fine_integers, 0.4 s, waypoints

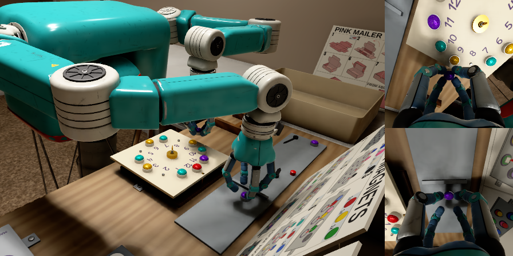R 549 -42 40, -1 0 -100, 63 -78 0, 31, tips 0 -22 123, 22 0 123, 0 22 123, -22 0 123. L 365 44 74, 1 1 -100, -29 -96 -1, 18, tips 0 16 123, 15 0 122, 0 -15 122, -16 0 122. Base. Camera 735 -515 419, -51 73 -46, 80 60 6
54908,-4192,3959,29605,10497,-157,3056,0,-2207,12290,2180,0,12289,0,2190,12290,-2187,0,12297,36525,4434,7409,-31015,4530,-157,1809,0,1641,12256,1524,0,12235,0,-1508,12208,-1610,0,12226,0,0,0

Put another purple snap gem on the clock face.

54892,-3926,3652,29619,10503,-119,3075,0,-2176,12297,2190,0,12285,0,2201,12286,-2219,0,12308,32757,1358,6420,-31037,4539,-103,316,0,1289,12037,951,0,12022,0,-972,12008,-1024,0,12013,11,2,-3
